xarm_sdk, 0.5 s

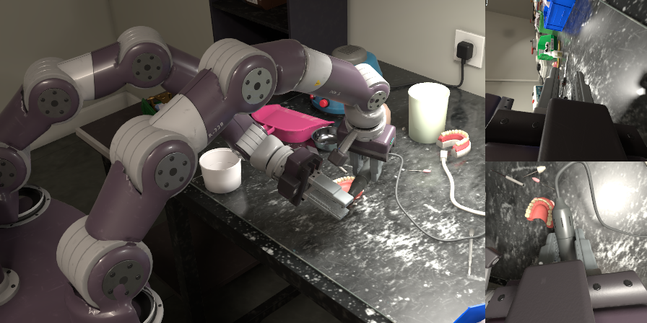R 618 -165 100, 26 20 -94, 36 -93 -10, 26. L 514 -199 89, 16 -94 -30, -10 28 -95, 22. Camera -198 -897 835, 49 68 -54, 77 -63 -9
right.set_servo_cartesian([618.2, -164.7, 100.4, -173.9, -18.3, 19.1])
right.set_gripper_position(237)
left.set_servo_cartesian([513.5, -199.3, 89.5, -107.3, -2.6, -169.4])
left.set_gripper_position(198)

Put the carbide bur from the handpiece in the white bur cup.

right.set_servo_cartesian([617.9, -164.5, 101.3, -174.0, -18.3, 19.1])
right.set_gripper_position(1)
left.set_servo_cartesian([511.8, -204.7, 89.7, -107.3, -2.7, -169.4])
left.set_gripper_position(0)
